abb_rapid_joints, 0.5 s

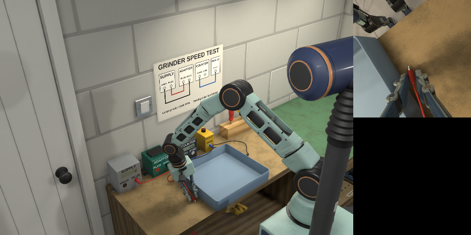R joints -12 50 13 93 -24 53 -124, 495 137 30, -12 -22 -97, 27 93 -24, 18. Torso joints 430. Base. Camera -401 815 1045, 72 -50 -49, -59 -81 -5
MoveAbsJ [-12.2,49.8,13.1,92.8,-24.2,52.6,-124.5], vmax, fine, tool0;
g_MoveTo 17.9;
Set_torso [429.7];
Set_base [0.0,0.0,0.0];

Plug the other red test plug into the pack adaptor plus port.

MoveAbsJ [-2.9,51.4,19.3,91.4,-18.4,51.5,-133.8], vmax, fine, tool0;
